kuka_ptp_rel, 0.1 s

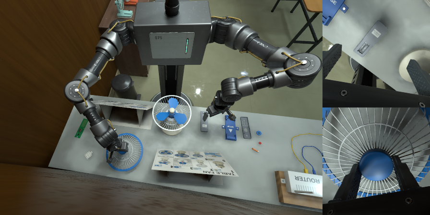R joints 88 28 -121 74 -58 6 138, 588 -303 108, 1 0 -100, 0 -100 0, 52. L joints 106 36 -121 132 -66 -4 -155, 401 250 233, 1 0 -100, 40 -92 0, 110. Torso joints 815. Base. Camera 762 -4 1095, -43 -6 -90, -3 100 -5

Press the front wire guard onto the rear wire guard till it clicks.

R: PTP_REL {A1 2.88, A2 0.65, A3 0.86, A4 3.40, A5 -2.25, A6 0.52, A7 -1.60}
R: GRIP(41.7)
L: PTP_REL {A1 0.00, A2 0.02, A3 -0.01, A4 -0.07, A5 0.01, A6 0.04, A7 -0.09}
